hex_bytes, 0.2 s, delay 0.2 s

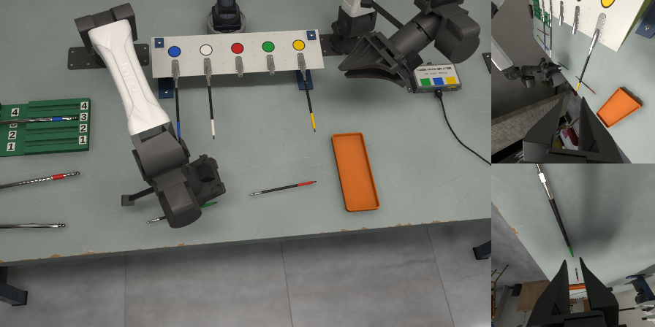R -55 898 326, 47 87 16, -31 0 95, 23. L 244 741 555, -70 57 -43, 61 79 7, 30. Camera 940, 5 91 42, 100 -5 0

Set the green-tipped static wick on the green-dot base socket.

81F7FC88C7FD7FE7FAB178008008008008008009A8
